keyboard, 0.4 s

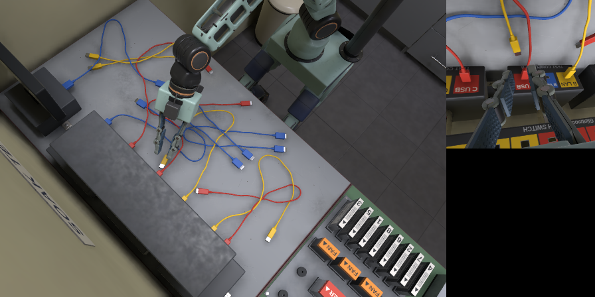R -55 879 295, -22 82 -53, 93 0 -37, 23. Base. Camera 1786, 11 94 32, 99 -12 0

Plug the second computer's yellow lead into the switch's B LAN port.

> a3 f25 w2 e1 x3
